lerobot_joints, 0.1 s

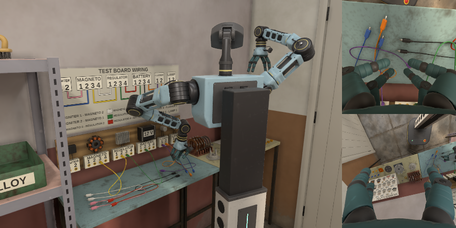R joints 33 140 -4 106 143 -108 -82, 266 -394 624, 0 0 -100, 0 100 0, 112, tips 19 -66 131, 19 66 131, -19 66 131, -19 -66 131. L joints 72 37 -120 122 42 -72 31, 326 124 101, 20 7 -98, -34 94 -1, 29, tips 19 23 109, 19 -23 109, -19 -18 131, -19 18 131. Torso joints 852. Base. Camera -946 686 692, 90 -37 -22, -38 -93 -1
{"right_j1.pos": 32.5, "right_j2.pos": 140.0, "right_j3.pos": -3.9, "right_j4.pos": 105.9, "right_j5.pos": 142.8, "right_j6.pos": -107.7, "right_j7.pos": -82.3, "right_grip.pos": 100, "right_thumb_x.pos": 18.6, "right_thumb_y.pos": -65.8, "right_thumb_z.pos": 131.2, "right_index_x.pos": 18.6, "right_index_y.pos": 65.7, "right_index_z.pos": 131.2, "right_middle_x.pos": -18.6, "right_middle_y.pos": 65.7, "right_middle_z.pos": 131.2, "right_ring_x.pos": -18.6, "right_ring_y.pos": -65.7, "right_ring_z.pos": 131.2, "left_j1.pos": 72.4, "left_j2.pos": 36.8, "left_j3.pos": -119.8, "left_j4.pos": 121.8, "left_j5.pos": 42.0, "left_j6.pos": -71.7, "left_j7.pos": 31.3, "left_grip.pos": 26, "left_thumb_x.pos": 18.6, "left_thumb_y.pos": 22.7, "left_thumb_z.pos": 109.1, "left_index_x.pos": 18.6, "left_index_y.pos": -22.8, "left_index_z.pos": 109.1, "left_middle_x.pos": -18.6, "left_middle_y.pos": -18.0, "left_middle_z.pos": 131.4, "left_ring_x.pos": -18.6, "left_ring_y.pos": 18.2, "left_ring_z.pos": 131.3, "t1.pos": 852.3, "forward.pos": 0.0, "left.pos": 0.0, "turn_left.pos": 0.0}

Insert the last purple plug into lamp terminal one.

{"right_j1.pos": 32.5, "right_j2.pos": 140.0, "right_j3.pos": -3.9, "right_j4.pos": 106.0, "right_j5.pos": 142.8, "right_j6.pos": -107.7, "right_j7.pos": -82.3, "right_grip.pos": 100, "right_thumb_x.pos": 18.6, "right_thumb_y.pos": -65.8, "right_thumb_z.pos": 131.2, "right_index_x.pos": 18.6, "right_index_y.pos": 65.7, "right_index_z.pos": 131.2, "right_middle_x.pos": -18.6, "right_middle_y.pos": 65.7, "right_middle_z.pos": 131.2, "right_ring_x.pos": -18.6, "right_ring_y.pos": -65.7, "right_ring_z.pos": 131.2, "left_j1.pos": 72.3, "left_j2.pos": 38.5, "left_j3.pos": -115.0, "left_j4.pos": 119.6, "left_j5.pos": 45.0, "left_j6.pos": -78.1, "left_j7.pos": 43.3, "left_grip.pos": 27, "left_thumb_x.pos": 18.6, "left_thumb_y.pos": 23.2, "left_thumb_z.pos": 109.1, "left_index_x.pos": 18.6, "left_index_y.pos": -23.7, "left_index_z.pos": 108.9, "left_middle_x.pos": -18.6, "left_middle_y.pos": -18.0, "left_middle_z.pos": 131.5, "left_ring_x.pos": -18.6, "left_ring_y.pos": 18.1, "left_ring_z.pos": 131.4, "t1.pos": 852.4, "forward.pos": 0.0, "left.pos": 0.0, "turn_left.pos": 0.0}
